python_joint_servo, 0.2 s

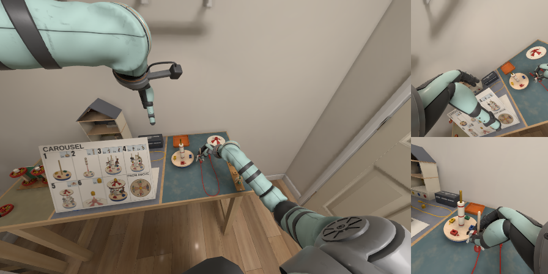R joints 21 27 -7 95 55 -63 60, 561 -220 126, 22 60 -77, 96 -28 6, 6, tips 13 29 105, 18 48 105, 3 48 106. L joints 126 37 -86 91 118 -96 110, 474 -36 462, 1 0 -100, -100 0 -1, 81, tips 13 10 103, 18 -89 104, 3 -90 105. Torso joints 331. Base. Camera 97 -37 653, 71 -32 -63, -40 -91 2
right.servo_j([0.360, 0.473, -0.119, 1.665, 0.951, -1.107, 1.042])
right.gripper.move(0.006)
right.move_thumb(0.013, 0.029, 0.105)
right.move_index(0.018, 0.048, 0.105)
right.move_middle(0.003, 0.048, 0.106)
left.servo_j([2.201, 0.647, -1.506, 1.580, 2.066, -1.668, 1.924])
left.gripper.move(0.081)
left.move_thumb(0.013, 0.010, 0.103)
left.move_index(0.018, -0.089, 0.104)
left.move_middle(0.003, -0.090, 0.105)
torso.move(0.331)
base.move(0.000, 0.000, 0.000)

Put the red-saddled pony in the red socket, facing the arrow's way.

right.servo_j([0.468, 0.388, -0.168, 1.558, 0.895, -1.094, 1.069])
right.gripper.move(0.000)
right.move_thumb(0.013, 0.031, 0.104)
right.move_index(0.018, 0.047, 0.105)
right.move_middle(0.004, 0.047, 0.105)
